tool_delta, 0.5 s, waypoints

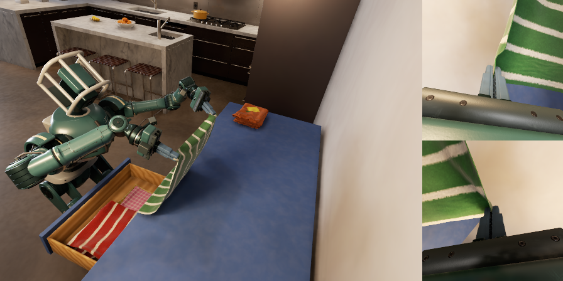R -71 533 652, 91 31 -27, 29 -95 -12, 2. L 57 534 969, 61 28 -74, -30 95 12, 2. Base. Camera 1761, 6 57 82, 100 -10 0

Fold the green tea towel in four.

R495478553497500500499 L476522547503499501502
